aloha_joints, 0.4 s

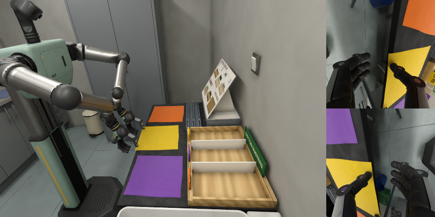R joints 77 23 -121 104 -50 -45 -15, 492 -99 7, 43 0 -90, -90 0 -43, 45, tips 0 -30 145, 23 32 146, 0 32 146, -23 31 146. L joints 76 20 -125 104 -46 -54 -14, 493 89 0, 54 1 -84, 84 0 54, 46, tips 0 31 145, 23 -32 146, 0 -32 146, -23 -32 146. Torso joints 870. Base. Camera 848 -936 682, -15 88 -45, 99 11 -11
[1.324, 0.351, -2.182, 1.820, -0.802, -0.945, -0.244, 0.36, 0.000, 0.031, 0.145, 0.023, -0.032, 0.146, 0.000, -0.032, 0.146, -0.023, -0.032, 0.146, 1.349, 0.408, -2.119, 1.821, -0.867, -0.781, -0.269, 0.35, 0.000, -0.030, 0.145, 0.023, 0.032, 0.146, 0.000, 0.032, 0.146, -0.023, 0.031, 0.146, 0.870, 0.000, 0.000, 0.000]

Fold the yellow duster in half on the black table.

[1.324, 0.316, -2.280, 1.828, -0.655, -1.135, -0.273, 0.38, 0.000, 0.033, 0.144, 0.023, -0.032, 0.147, 0.000, -0.032, 0.147, -0.023, -0.032, 0.147, 1.324, 0.373, -2.262, 1.840, -0.602, -1.096, -0.355, 0.37, 0.000, -0.033, 0.145, 0.023, 0.032, 0.146, 0.000, 0.032, 0.146, -0.023, 0.032, 0.146, 0.870, 0.000, 0.000, 0.000]
